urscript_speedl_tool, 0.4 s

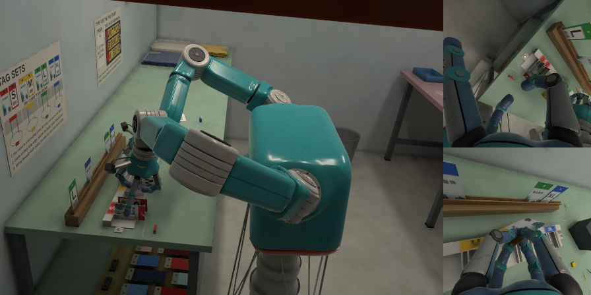R -253 674 1204, -60 64 48, 72 16 68, 0, tips 0 -6 123, 7 0 123, 0 7 123, -7 0 123. L -171 603 887, -19 96 18, -98 -20 5, 22, tips 0 18 111, 96 0 109, 0 -18 111, -92 0 112. Base. Camera 788, 4 46 89, 100 -8 0

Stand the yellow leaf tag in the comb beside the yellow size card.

speedl(in_tool([-0.110, -0.033, -0.067, 0.49, -0.05, -1.51]), a=5) # right
rq_move(255) # right
set_thumb([0.000, 0.000, 0.000]) # right
set_index([-0.001, -0.003, 0.001]) # right
set_middle([0.000, 0.000, 0.000]) # right
set_ring([-0.001, -0.003, 0.002]) # right
speedl(in_tool([0.000, 0.000, 0.000, 0.00, 0.00, 0.00]), a=5) # left
rq_move(211) # left
set_thumb([0.000, 0.000, 0.000]) # left
set_index([0.000, 0.000, 0.000]) # left
set_middle([0.000, 0.000, 0.000]) # left
set_ring([0.000, 0.000, 0.000]) # left
set_base([0.000, 0.000, 0.000])
